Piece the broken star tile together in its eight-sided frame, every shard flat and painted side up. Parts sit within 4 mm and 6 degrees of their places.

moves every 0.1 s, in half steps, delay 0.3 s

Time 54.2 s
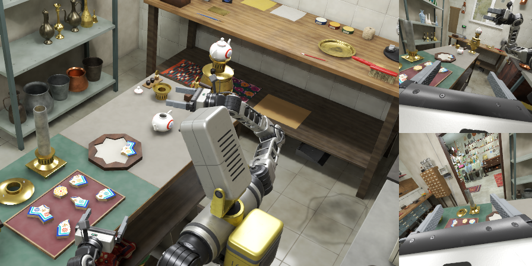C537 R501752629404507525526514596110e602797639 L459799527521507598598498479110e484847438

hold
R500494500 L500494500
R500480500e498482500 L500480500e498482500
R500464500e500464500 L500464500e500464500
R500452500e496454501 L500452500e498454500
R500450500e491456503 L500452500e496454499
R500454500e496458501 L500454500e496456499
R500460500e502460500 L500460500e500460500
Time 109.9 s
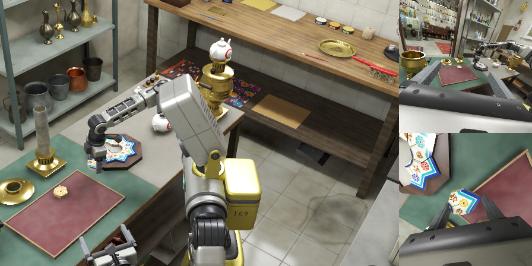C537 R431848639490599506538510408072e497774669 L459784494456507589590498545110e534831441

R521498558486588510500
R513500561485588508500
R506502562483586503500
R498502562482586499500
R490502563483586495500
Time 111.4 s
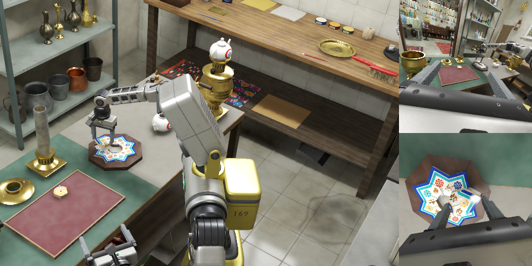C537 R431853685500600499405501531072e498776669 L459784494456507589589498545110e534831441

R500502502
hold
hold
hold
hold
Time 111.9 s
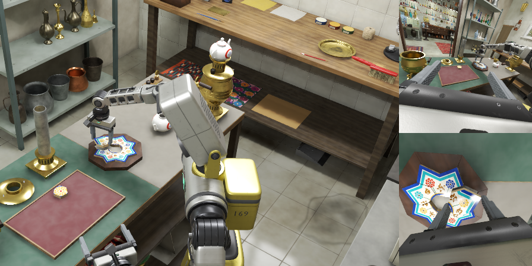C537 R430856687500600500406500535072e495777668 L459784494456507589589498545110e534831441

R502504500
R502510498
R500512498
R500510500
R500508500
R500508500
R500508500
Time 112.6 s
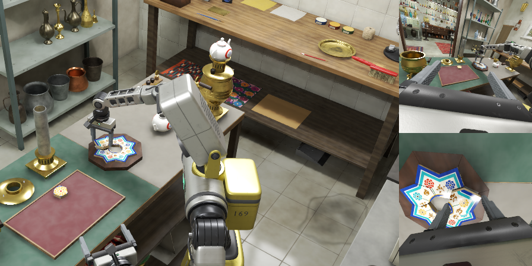C537 R430858687500600500406500535072e495778668 L459784494456507589589498545110e534831441

R502508500
R502508498
R500508498
R498508500
R496508501
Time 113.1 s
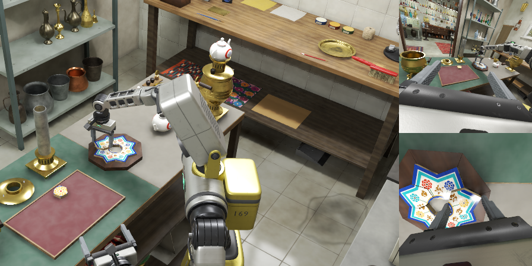C537 R430860687500600500406500535072e494779668 L459784494456507589589498545110e534831441

R498506502
R500504500
R500502500
hold
hold
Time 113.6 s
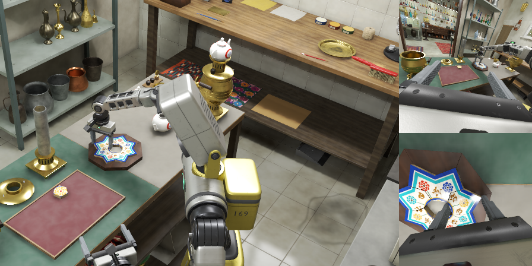C537 R430862687500600500406500535072e493780667 L459784494456507589589498545110e534831441

R500502500500500500510
R500502500500500500506
hold
hold
R500486500
R502460500
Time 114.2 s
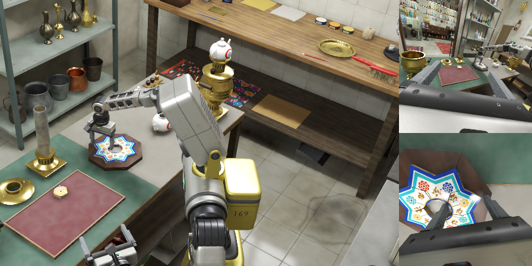C537 R430863687500600500406500534078e493780667 L459784494456507589589498545110e534831441

R504436486500484502500
R511426459501456504500
R516432436507434509494
R522450423512422512500
R521468416516418515500
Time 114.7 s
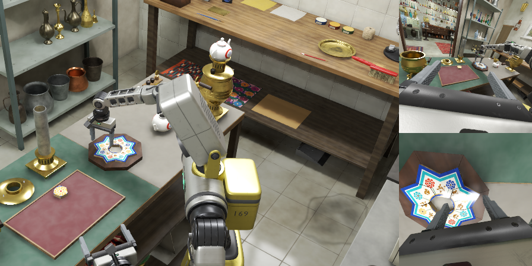C537 R430855686500600500405500530078e496777669 L459784494456507589589498545110e534831441

R516480415518418513500
R509486418520420511500
R503492419523420510500
R495494420523418508500
R487496419522418503500e473490494 Le498500500
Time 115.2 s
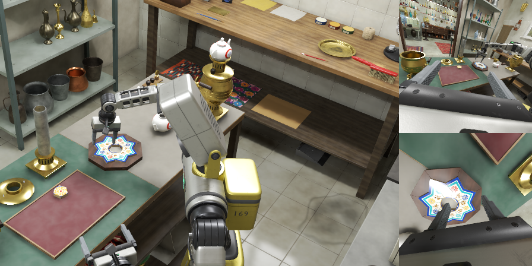C537 R435843666486599508408490462072e512775674 L459784494456507589589498545110e534831441

R478498420521418497500
R470500422520416489500
R468504424517418482500
R461504429512420478500
R454504434508420475500
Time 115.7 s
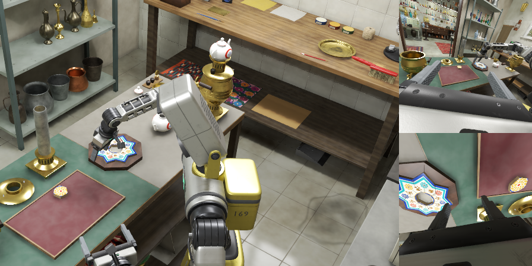C537 R432841645473595513461501408072e508774673 L459784494456507589589498545110e534831441

R445506437506418475500
R436512441504418474500e408492431
R426516444502420476500e408500418
R427522450499428482500e420512418
R436528457498440488500
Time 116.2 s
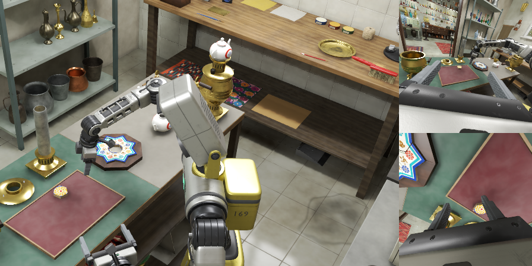C537 R420842626486599506537511408072e486771662 L459784494456507589589498545110e534831441

R454528470499460494500
R473524481498482498500
R485518492
R492514497
R496508497
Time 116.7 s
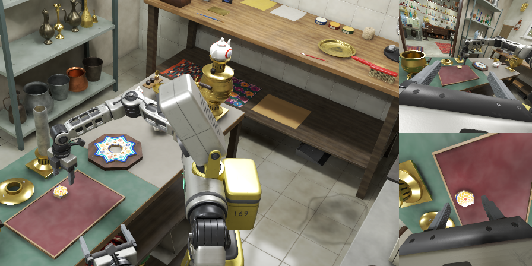C537 R403848614500600501583501444072e466774643 L459784494456507589589498545110e534831441

hold
hold
hold
hold
R502524502
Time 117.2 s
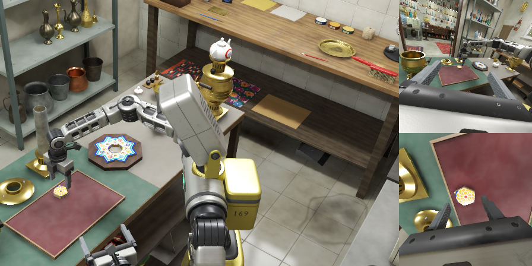C537 R401852612500600500584500445072e464776640 L459784494456507589589498545110e534831441

R502548502
R502550502
R500536500
R498522498498500500500
R500514498
hold
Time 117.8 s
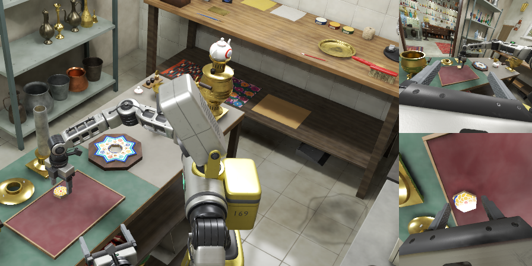C537 R401860613500600500584500445072e464780639 L459784494456507589589498545110e534831441

hold
hold
R500500502500500500460
R500500500500500500460
R500500500500500500460
R500500500500500500490
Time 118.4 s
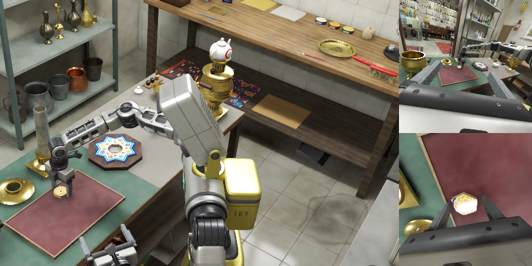C537 R401862613500600499584500445072e464782638 L459784494456507589589498545110e534831441

R500486500500500500490
R500460500500500500490
R517440507502514502500e515458531
R549434520503542505500e537448559
R576446534502566511500e565452585
R587462540499578516500
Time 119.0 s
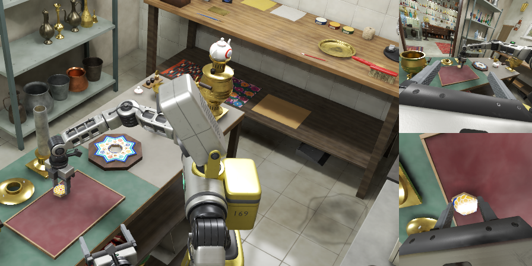C537 R401859613500600500584500445055e464780639 L459784494456507589589498545110e534831441

R588478542497582522500
R582486545496584524500
R573492552494584523500
R564496557490584525500
R558498566486586522500
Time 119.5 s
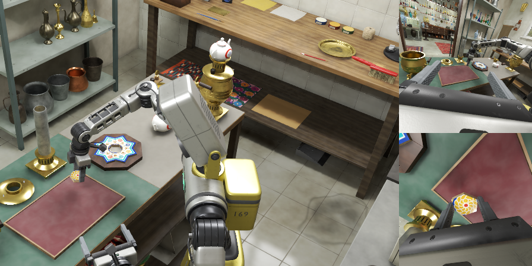C537 R419846621488599504540508409055e482771659 L459784494456507589590498545110e534831440

R555498574483588516500
R546500578481588507500
R539502583478586499500
R531504586477584492500
R522506589476584488500
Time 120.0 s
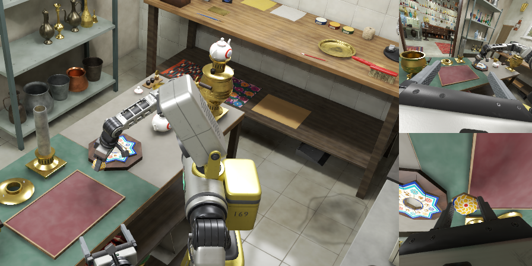C537 R437845637474596510462500408055e508775673 L459784494456507589590498545110e534831440

R511512593478582484500
R502516600480582483500
R497522597484574483500
R492528586490560486500
R494530564497540491500
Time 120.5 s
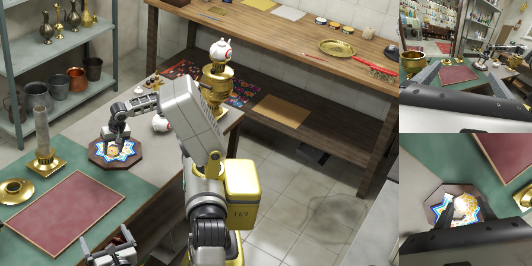C537 R445846660488599505407491464055e520777675 L459784494456507589589498545110e534831440

R498526540501518496500e480496499
R501518520e490496500
R500512510e496498501
R501508504e498500502
hold
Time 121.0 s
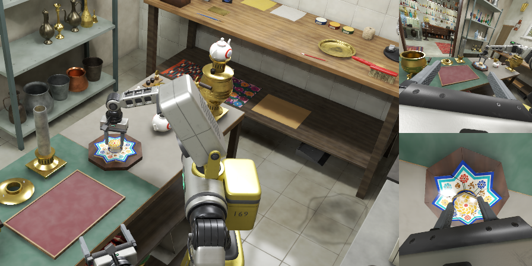C537 R444853680500600500401500511055e513777674 L459784494456507589589498545110e534831441

hold
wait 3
R500504498500502500500
R500510498
R502512498500502500500
R502510500
